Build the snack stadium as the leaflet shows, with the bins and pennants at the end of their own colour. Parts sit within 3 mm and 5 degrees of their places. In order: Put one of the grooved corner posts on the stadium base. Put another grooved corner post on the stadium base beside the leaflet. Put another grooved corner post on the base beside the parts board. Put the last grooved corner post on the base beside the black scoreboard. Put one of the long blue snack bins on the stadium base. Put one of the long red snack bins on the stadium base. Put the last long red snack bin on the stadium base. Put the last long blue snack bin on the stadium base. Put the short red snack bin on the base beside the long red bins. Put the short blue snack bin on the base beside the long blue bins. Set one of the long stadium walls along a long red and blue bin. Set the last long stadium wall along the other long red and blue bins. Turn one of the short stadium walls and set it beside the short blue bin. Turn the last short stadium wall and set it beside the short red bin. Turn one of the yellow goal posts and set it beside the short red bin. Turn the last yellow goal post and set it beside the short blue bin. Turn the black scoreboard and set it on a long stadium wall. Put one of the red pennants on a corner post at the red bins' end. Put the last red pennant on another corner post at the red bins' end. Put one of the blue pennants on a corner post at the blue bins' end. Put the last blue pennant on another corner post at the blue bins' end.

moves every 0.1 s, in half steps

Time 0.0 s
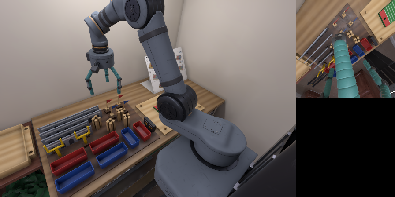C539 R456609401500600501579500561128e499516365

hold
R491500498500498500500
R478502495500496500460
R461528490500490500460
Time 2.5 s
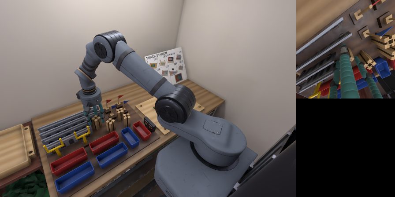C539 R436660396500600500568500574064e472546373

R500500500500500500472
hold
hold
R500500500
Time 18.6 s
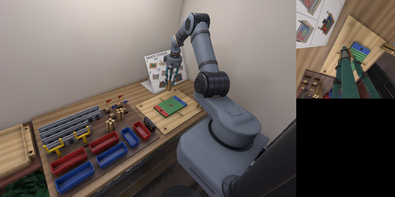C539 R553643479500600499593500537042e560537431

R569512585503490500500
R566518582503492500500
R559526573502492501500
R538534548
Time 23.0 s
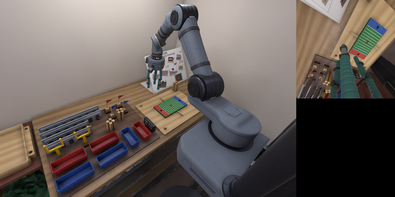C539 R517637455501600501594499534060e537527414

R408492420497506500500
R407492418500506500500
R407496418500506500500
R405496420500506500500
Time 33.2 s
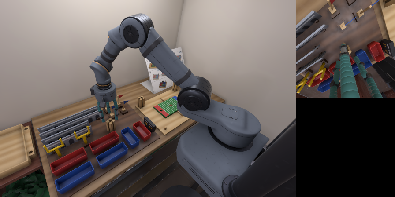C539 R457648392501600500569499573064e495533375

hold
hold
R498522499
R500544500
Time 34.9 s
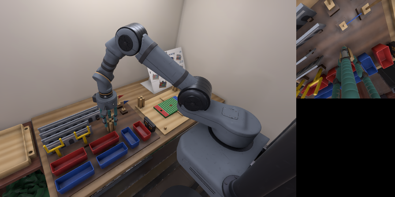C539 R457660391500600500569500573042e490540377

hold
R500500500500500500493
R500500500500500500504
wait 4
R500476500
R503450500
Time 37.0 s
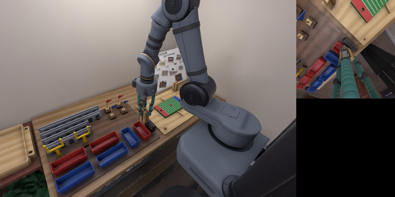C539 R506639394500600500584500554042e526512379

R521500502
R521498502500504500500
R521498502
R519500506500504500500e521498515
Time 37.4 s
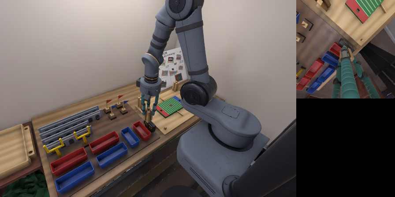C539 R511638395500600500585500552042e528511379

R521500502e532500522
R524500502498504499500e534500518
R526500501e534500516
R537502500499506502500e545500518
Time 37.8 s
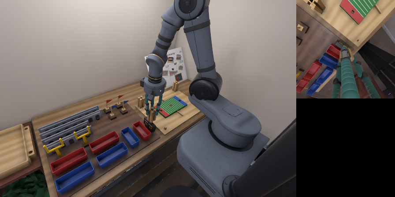C539 R516639395501600500587499550042e535511383

R557504501499508502500e563500519
R573504504497510500500e574502518
R579514506497510500500e566512522
R581536506497508500500e550520527
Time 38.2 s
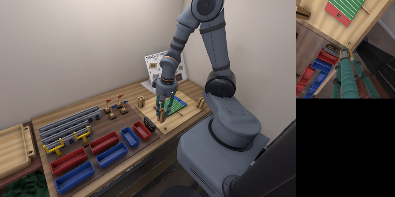C539 R532641396500600500590500543042e549512387

R566552503500506500500e523536525
R536552501e496540520
R510540501e487532515
hold
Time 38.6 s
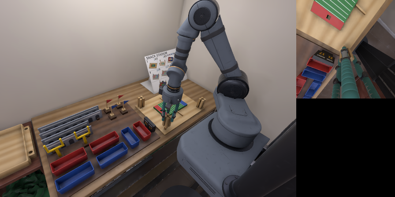C539 R538652396501600500591500541042e549520391

hold
R501498498
hold
hold
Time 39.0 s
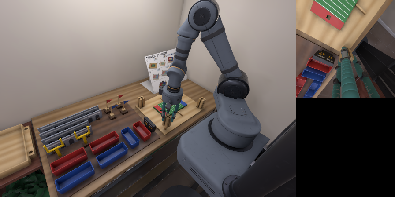C539 R539651396500600500591500541042e549520391

R498502499
R498504496499500502500
R498506496
R500508497
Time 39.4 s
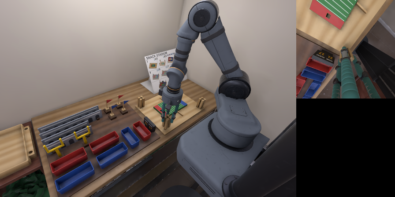C539 R538653395500600499591501541042e549521391

R498510499
R498510499
R500510500e513510498
R500510500
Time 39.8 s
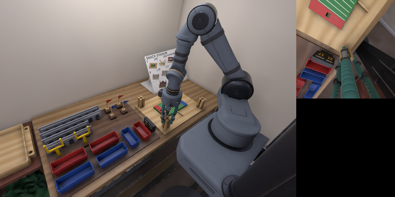C539 R538655395500600499591500541042e549524391

R501510498499500502500
R500508500
R500508500
R500510500
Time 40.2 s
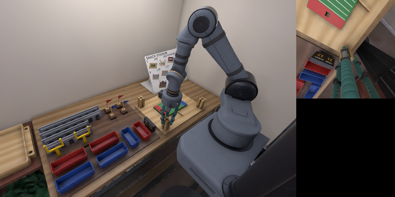C539 R538657395499600499591501541042e550526391

R500510500
R500510500
R501508498
hold
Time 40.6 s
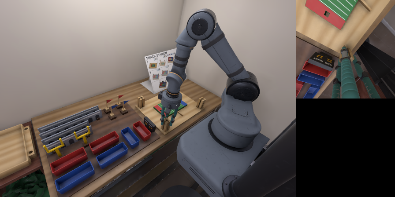C539 R538659395499600499591501541042e550528391

hold
R500500500498500499515
hold
hold
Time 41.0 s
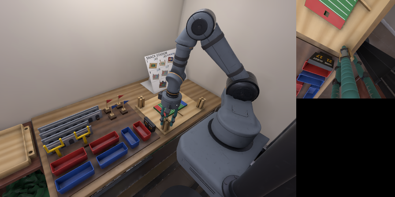C539 R538659395499600499591501541051e550528391

R500500500
hold
hold
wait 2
R500476500e516482493
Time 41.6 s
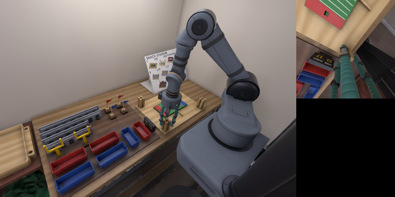C539 R538659395499600498591501541057e550528391

R495450496500498500500e535464480
R473438480500496500500e531458463
R446440459500494500500e509462455
R419458441501488498500e472478453
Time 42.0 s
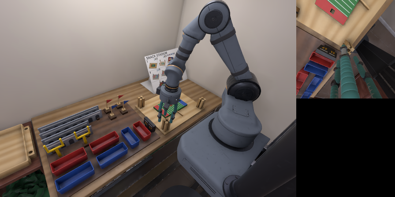C539 R533647391499600499590502544057e555520384

R403480431501484498532e447496455
R400494426498482499500e438510458
R403498426498480499500
R405502427500478500500
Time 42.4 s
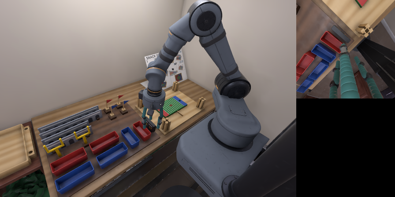C539 R512644376501600499583500555068e542521375

R402504427499476502500
R402506427499476502500
R402506427499476502500
R405506427500476503500
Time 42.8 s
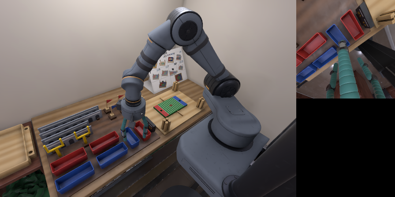C539 R490645360501600499572500569089e526526366

R403508429500474503500
R402508427500474503500
R402508427500476503500
R403510429500478503500
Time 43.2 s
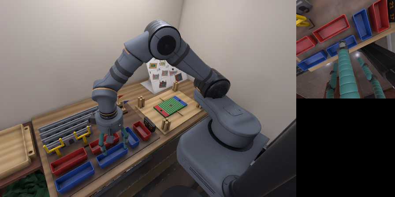C539 R469646344501600500558500582089e510534355

R403512429499478502500
R403514429499480502500
R403516429500482503500
R406522431502484504500
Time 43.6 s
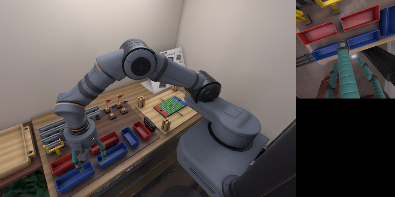C539 R448649328501600500544500590089e494545344

R417528437500488503500
R446536459500492503500
R473538482
R491524498
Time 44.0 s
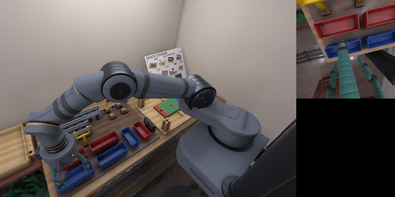C539 R435657318502600500538499592089e484556334

hold
R499500502
hold
R500504500
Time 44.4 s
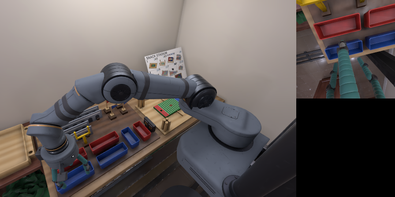C539 R435658319500600500538500592089e484556335

R500518500
R498534499
R498538499500498500500
R500532497
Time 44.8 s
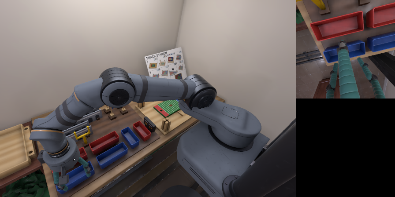C539 R434664318501600500538499593089e482560334

R500524500
R500518500
R500510500
hold
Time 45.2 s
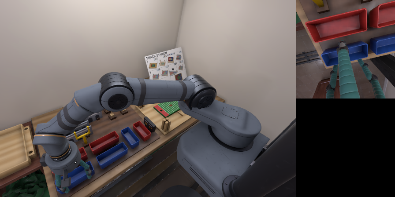C539 R434668318500600500538500593089e482563334

hold
R500500500500500500480
hold
hold
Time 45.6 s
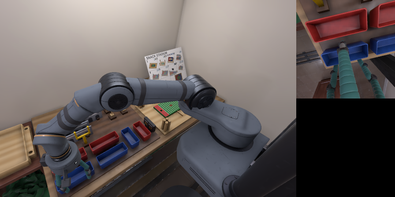C539 R434668318500600500538500593083e482563334

hold
hold
hold
hold
R500500500500500500495
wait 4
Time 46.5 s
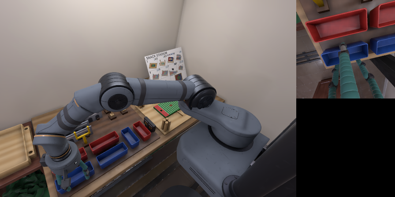C539 R434668318500600500538500593072e482563334

R500476500e509486505
R502448504e515468510
R514422520
R532412540
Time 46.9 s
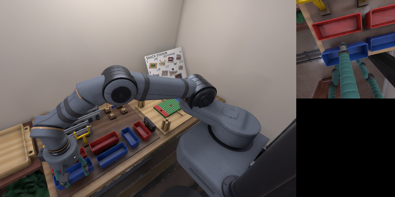C539 R436658320500600500538500593072e485556336

R551426564
R567450585
R573468596
R576476599
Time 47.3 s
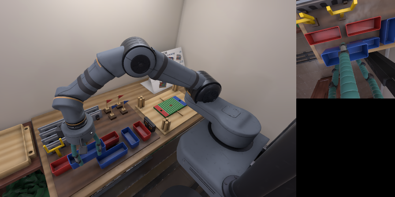C539 R448645337499600500538500593072e497541349

R576482599500500497500
R578484597
R579486598
R578488600
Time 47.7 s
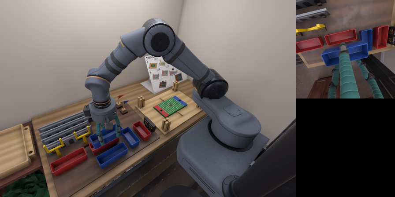C539 R465642358499600500537500593072e511532363

R576490599
R575492597
R576492599
R576492599e566486556
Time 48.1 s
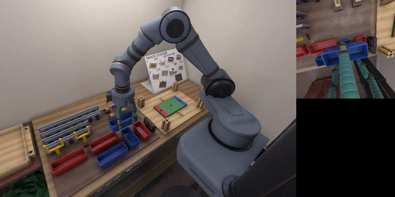C539 R482640380500600500537500593072e524526376

R576492599e564490554
R578492597500500500500
R575494597
R575496597
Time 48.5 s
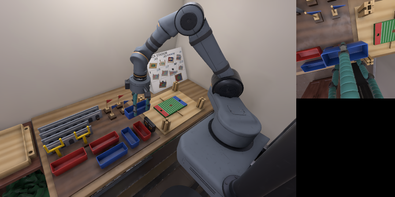C539 R499639401499600500537501593072e538523388

R575494597
R575494597
R576496599
R575498600
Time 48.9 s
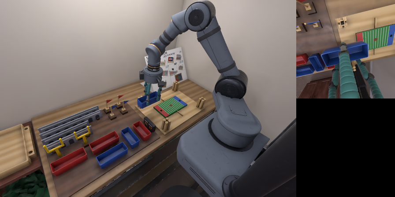C539 R516637423500600500537500593072e550523399

R575498597
R575498597
R575498597
R575500597
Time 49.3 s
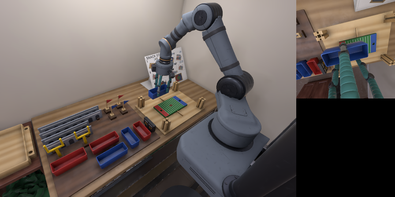C539 R532637444500600499537501593072e560525411

R576502599502498501500
R575506597
R573512596
R567518588
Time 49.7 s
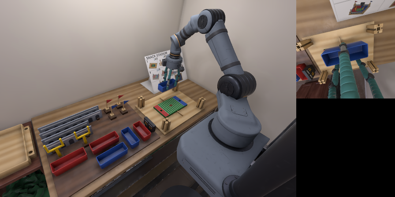C539 R549638465499600499536501593072e570531423

R545528562
R521534531
R505524510
hold
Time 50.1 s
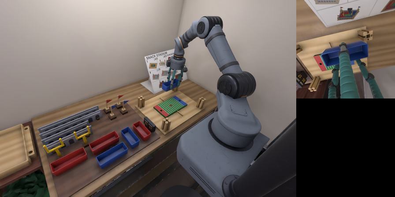C539 R556644474500600500537500593072e572538429

hold
hold
R503518503
R507540504501502498500
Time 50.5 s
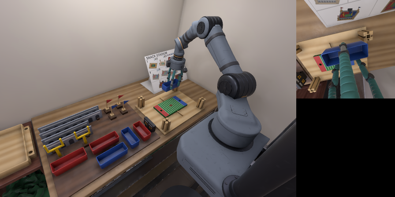C539 R556646474500600500536500593072e572539429

R506552502e501532511
R502552501e501536511
R502552501
R500552500
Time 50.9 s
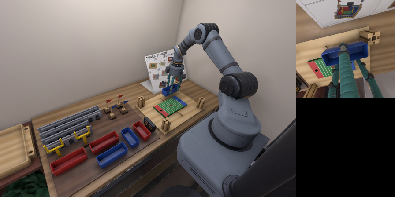C539 R557658475501600500537500593072e572546432

R500542500
R500528500
R500518500
R501514498
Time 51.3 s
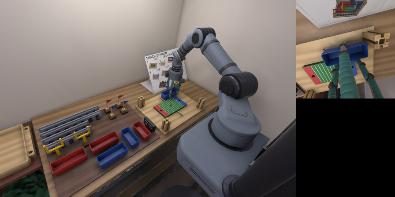C539 R557665475500600501537499593072e571551434

R500508500
hold
R500500500
hold
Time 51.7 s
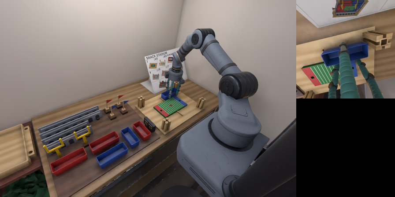C539 R557666475500600501537499593072e571552434

R500500500500500500516
hold
hold
hold
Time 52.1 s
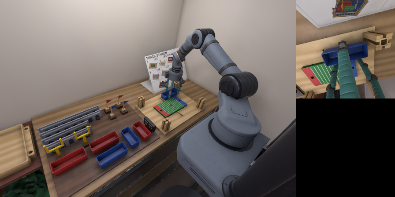C539 R557666475500600501537499593088e571552435

hold
hold
R497474497
R492448491
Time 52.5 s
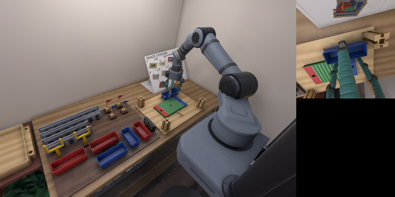C539 R556662475500600501537499593088e571550434

R467434467
R444434439
R426446424
R418462415
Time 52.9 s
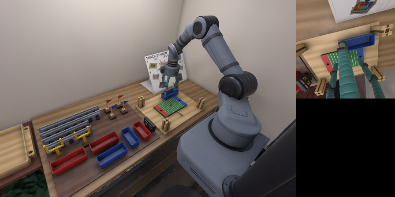C539 R544650461500600502537498593088e566537424

R415472412
R413476411
R413480411
R412482409e449486449
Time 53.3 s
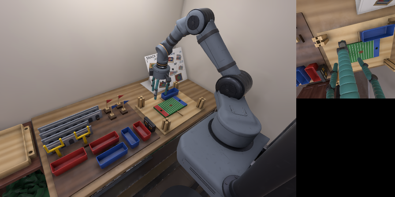C539 R525644442500600502537499593088e554530413

R412484409e449490449
R414484409e449488449
R413486411497500500500e446492452
R413486411e446496452
